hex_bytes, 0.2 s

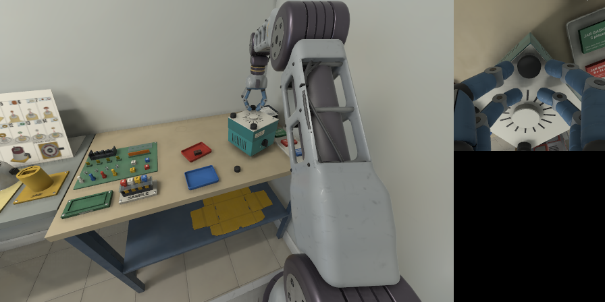R 127 329 745, -1 100 0, 100 1 -2, 34, tips 18 -25 147, 18 26 147, -18 17 145, -18 -17 145. Base. Head -19 39. Camera 503, 0 63 78, 100 0 0

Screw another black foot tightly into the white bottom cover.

82086680980A7F0256BF28008008008007EA80C8008148058007EE809800800800800800
